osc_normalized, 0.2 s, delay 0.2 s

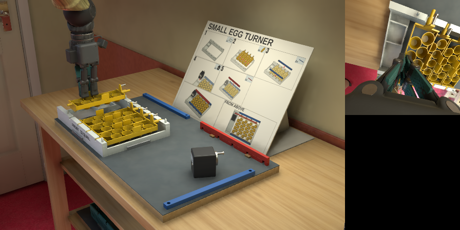R 734 -259 112, 0 -1 -100, -32 -95 0, 2. Camera -108 -1208 573, 73 56 -40, 60 -80 -2

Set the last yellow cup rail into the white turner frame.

[0.000, -0.012, -0.050, 0.000, 0.000, 0.000, 1.00]
